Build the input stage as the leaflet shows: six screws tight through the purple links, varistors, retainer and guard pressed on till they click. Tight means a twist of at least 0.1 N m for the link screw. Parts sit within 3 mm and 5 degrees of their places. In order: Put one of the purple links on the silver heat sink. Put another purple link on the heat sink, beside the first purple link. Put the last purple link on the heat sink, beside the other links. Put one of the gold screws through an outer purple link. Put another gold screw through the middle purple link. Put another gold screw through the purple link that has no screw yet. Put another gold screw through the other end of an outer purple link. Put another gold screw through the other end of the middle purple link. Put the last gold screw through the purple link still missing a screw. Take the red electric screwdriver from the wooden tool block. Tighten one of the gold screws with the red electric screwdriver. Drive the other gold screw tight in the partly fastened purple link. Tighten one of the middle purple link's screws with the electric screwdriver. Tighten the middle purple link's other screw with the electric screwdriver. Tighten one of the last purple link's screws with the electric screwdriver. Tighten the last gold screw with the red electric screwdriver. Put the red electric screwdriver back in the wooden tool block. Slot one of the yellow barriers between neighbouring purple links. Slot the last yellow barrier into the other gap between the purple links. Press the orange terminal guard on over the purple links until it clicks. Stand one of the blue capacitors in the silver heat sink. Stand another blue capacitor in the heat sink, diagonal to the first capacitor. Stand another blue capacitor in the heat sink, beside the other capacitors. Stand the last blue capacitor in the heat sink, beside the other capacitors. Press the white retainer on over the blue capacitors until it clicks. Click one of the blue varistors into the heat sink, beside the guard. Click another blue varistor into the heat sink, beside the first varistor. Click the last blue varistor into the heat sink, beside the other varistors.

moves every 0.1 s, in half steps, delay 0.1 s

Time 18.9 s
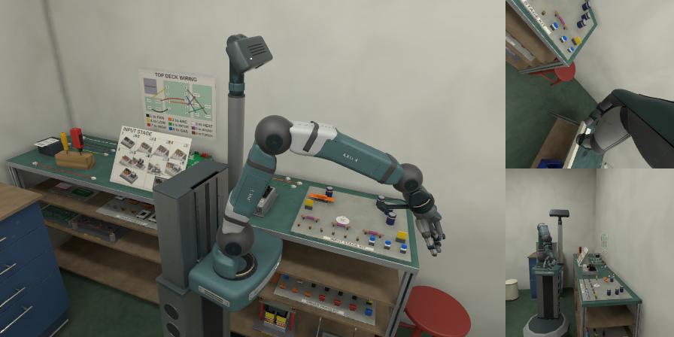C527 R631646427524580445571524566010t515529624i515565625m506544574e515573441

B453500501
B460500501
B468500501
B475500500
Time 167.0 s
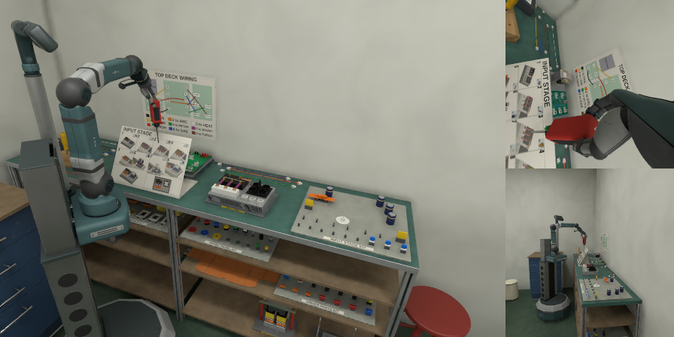C527 R395610622536593508480499598038t516518624i524568626m506574625e363570505

R621498471498528499500
R620498464498528499500
R618498457501528498500
R616498453501528498500
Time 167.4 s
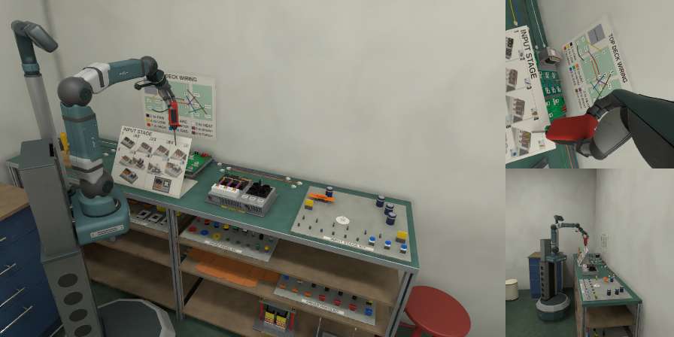C527 R417610615537593500500500600038t516518624i523569626m506574625e363570507

R615504452498528499500
R615514454498528499500
R614528464500526497500
R610544472500522497500
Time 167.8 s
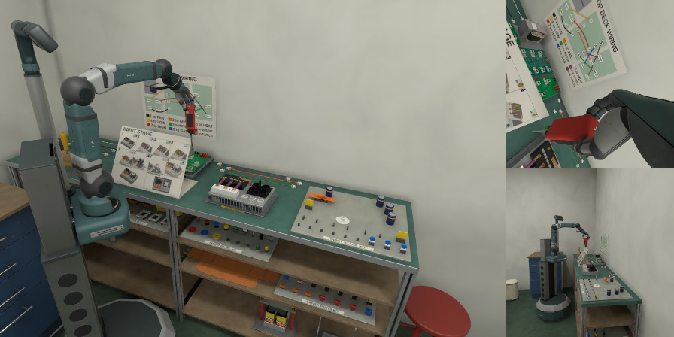C527 R439613607537593493518500598038t516518624i523569626m506574625e365570510

R605558486498518499500
R599568496498516499500
R597574502500514500500
R594576502501514498500
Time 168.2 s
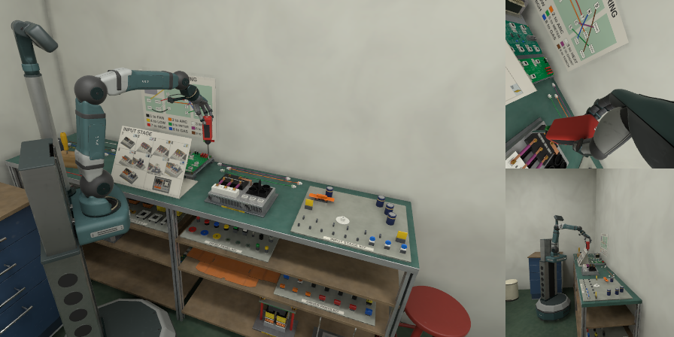C527 R458626605536593488530501596038t516518624i523569626m506574625e373571519

R589574501501512498500
R581570502500510497500
R555560501t502539486m500481494
R528548498
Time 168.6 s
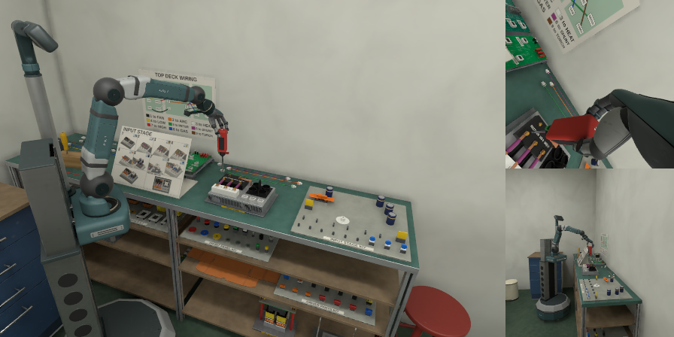C527 R473641606535593486536500593038t516518624i523569626m506574625e383574527

R508526497501502498500
hold
hold
hold
R500498500
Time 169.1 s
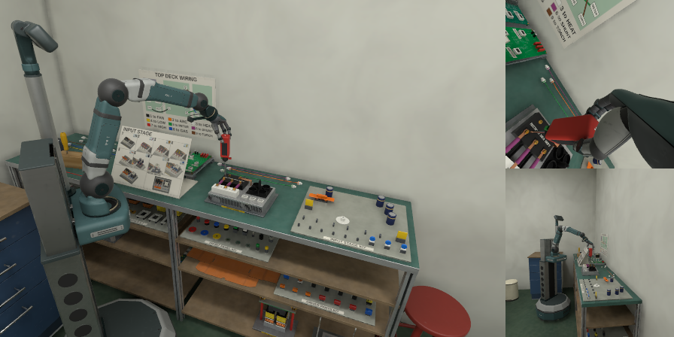C527 R475644606536592486537500593038t515518624i523569626m507574625e384574527

hold
R502498501
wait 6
R493498496
R484500494500498500500
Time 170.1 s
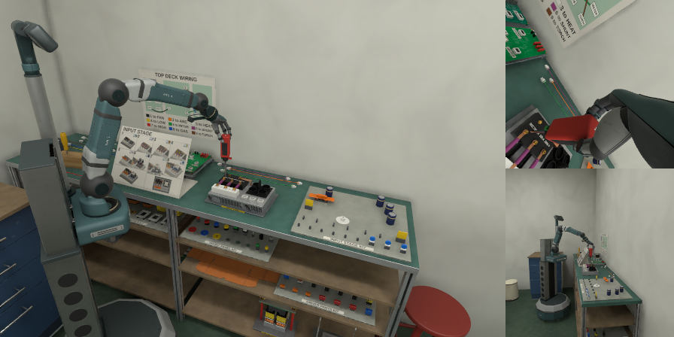C527 R475644606536592486537500593038t515518624i523569626m507574625e384574527

hold
hold
hold
hold
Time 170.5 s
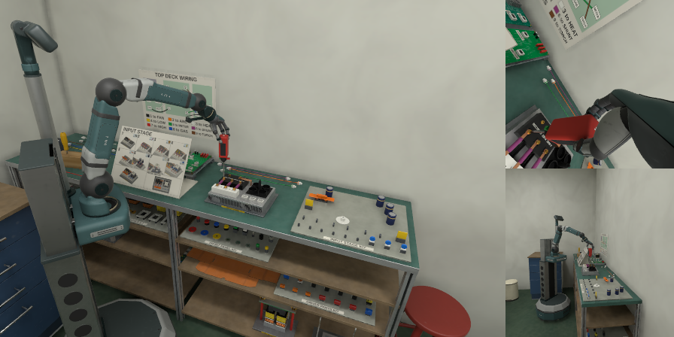C527 R473644605536592487536500593038t515518624i523569626m507574625e383574526

hold
R498498499
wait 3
R498500499
R498504499
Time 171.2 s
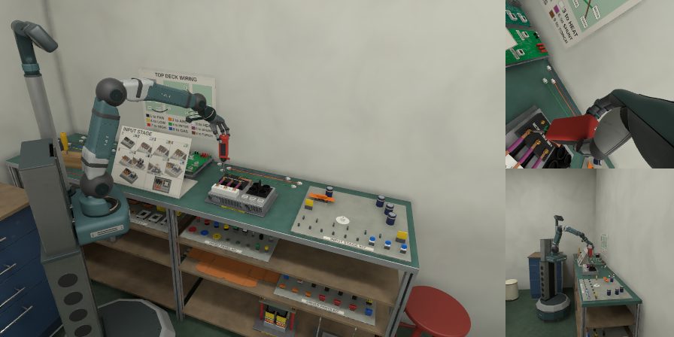C527 R473645605536592487536500593038t515518624i523569626m507574625e383574526

R498508499
R500510500
R500510500
R498512499
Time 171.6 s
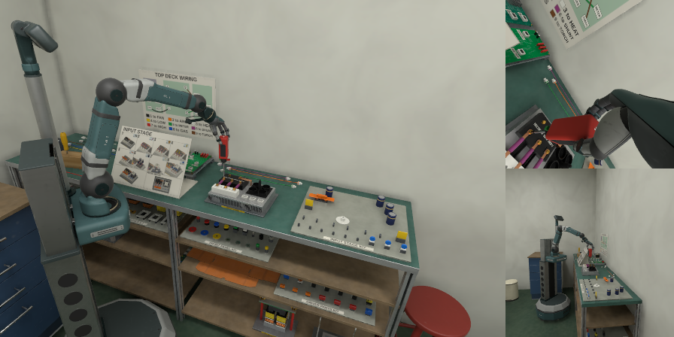C527 R473646605536592487536499593038t515518624i523569626m507574625e383574527

R498512499499500502500
hold
hold
R501510498
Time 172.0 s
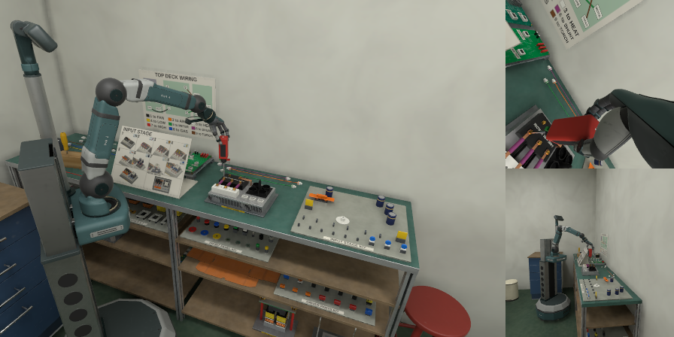C527 R472646605536592487536499593038t514518624i523568626m507574625e383574527

hold
hold
R501512498
hold
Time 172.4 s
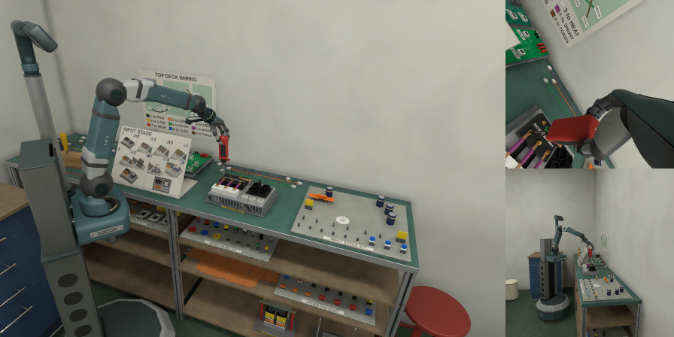C527 R472646605536592487536499593038t514518624i523568626m507574625e383574527

hold
hold
hold
hold
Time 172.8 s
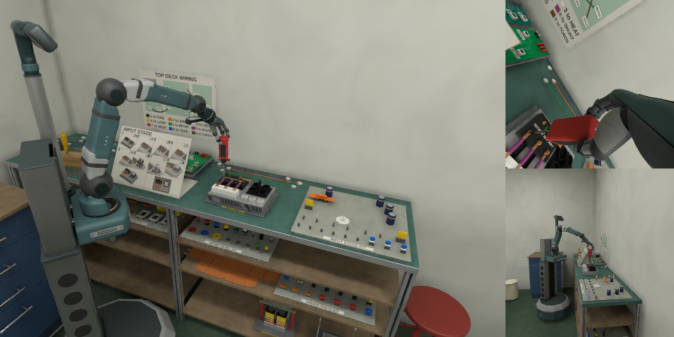C527 R472646605536592487536499593038t514518624i523568626m507574625e383574527

R501512498
hold
hold
hold
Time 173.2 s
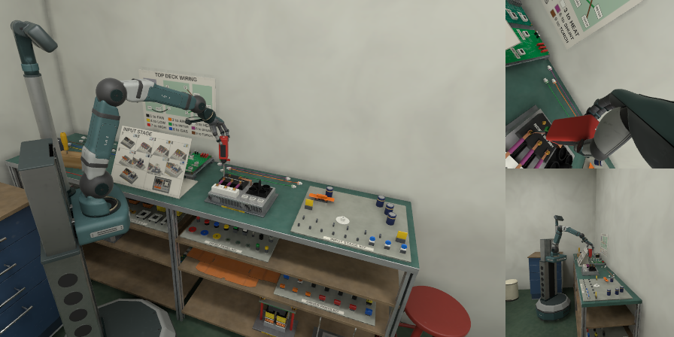C527 R472647605536592487536499593038t514518624i523568626m507574625e383574527

hold
Rt505539487m498480493
hold
hold
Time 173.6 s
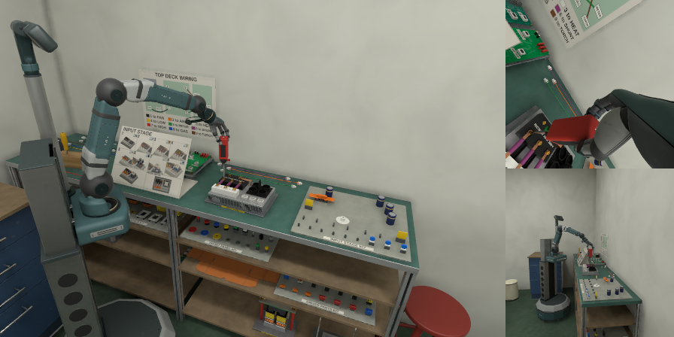C527 R472647605536592487536499593038t514518624i523568626m506574625e383574527

R501512498
hold
hold
hold
